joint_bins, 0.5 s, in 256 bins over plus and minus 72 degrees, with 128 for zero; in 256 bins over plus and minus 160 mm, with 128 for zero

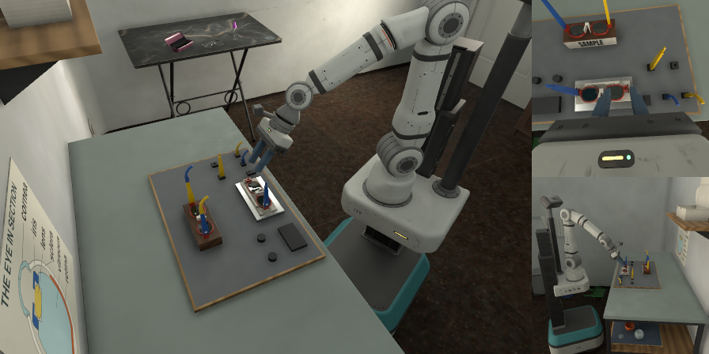R joints 42 -4 129 27 24 -41, 422 -273 105, 52 -22 -82, -40 -92 -1, 34. Torso joints 318. Base. Camera 987 247 741, -57 -48 -67, -65 76 0

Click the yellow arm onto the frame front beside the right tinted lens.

141 147 112 143 131 103 78 128 128 128 128
